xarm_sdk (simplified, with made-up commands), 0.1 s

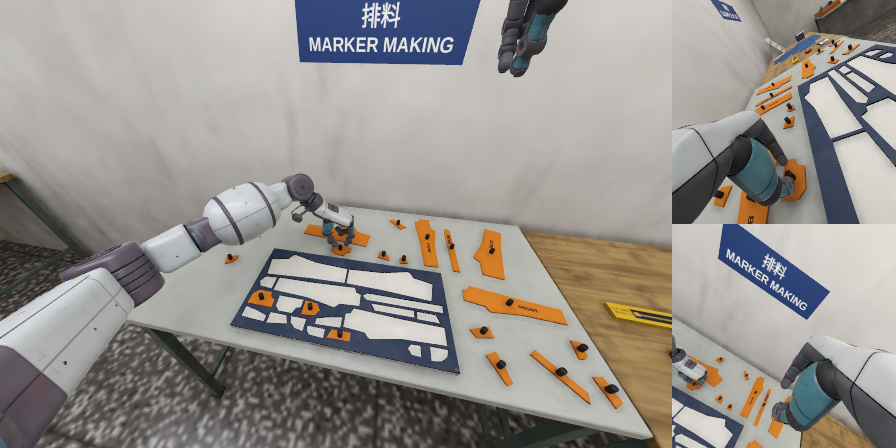R 679 -158 580, 0 0 -100, 100 0 0, 13, tips 21 34 153, 23 82 155, 8 54 93. L 801 119 41, 2 -8 -100, -26 96 -8, 9, tips 21 -37 153, 23 -79 155, 9 -55 93. Base. Camera 220 17 604, 76 15 -63, 20 -98 0
right.set_servo_cartesian([679.1, -157.6, 579.5, 179.9, -0.1, 90.0])
right.set_gripper_position(94)
right.move_thumb(21.4, 34.4, 153.3)
right.move_index(23.2, 81.6, 155.1)
right.move_middle(8.5, 54.4, 92.6)
left.set_servo_cartesian([801.0, 119.4, 41.5, -175.5, 0.1, -164.7])
left.set_gripper_position(66)
left.move_thumb(21.1, -37.4, 152.9)
left.move_index(23.2, -79.2, 154.6)
left.move_middle(8.8, -54.8, 92.7)
base.move(0.0, 0.0, 0.0)

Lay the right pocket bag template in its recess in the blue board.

right.set_servo_cartesian([679.2, -157.6, 579.5, 179.9, -0.1, 90.0])
right.move_thumb(21.2, 34.5, 153.4)
right.move_index(23.0, 80.9, 154.6)
right.move_middle(8.4, 55.0, 93.2)
left.set_servo_cartesian([800.8, 119.3, 31.8, -175.5, 0.1, -164.7])
left.set_gripper_position(35)
left.move_thumb(21.1, -40.8, 152.9)
left.move_index(23.2, -75.6, 154.5)
left.move_middle(8.8, -54.7, 92.5)
base.move(-0.1, 0.0, 0.0)
